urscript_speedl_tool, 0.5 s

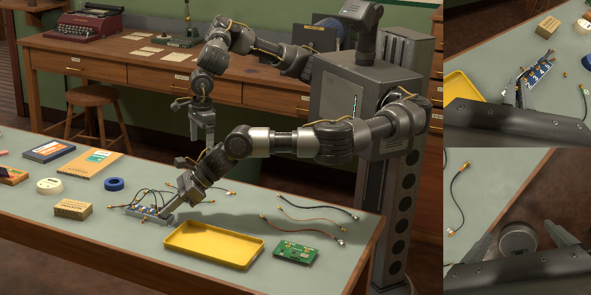R -51 767 1795, 0 100 0, -44 0 90, 110. L -140 812 1431, -72 68 -13, -17 1 99, 7. Camera 849, 1 40 92, 100 -2 0

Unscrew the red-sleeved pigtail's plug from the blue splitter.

speedl(in_tool([0.000, -0.002, 0.000, 0.00, 0.00, 0.00]), a=5) # right
rq_move(0) # right
speedl(in_tool([-0.001, -0.005, -0.002, 0.14, -0.01, -0.13]), a=5) # left
rq_move(203) # left
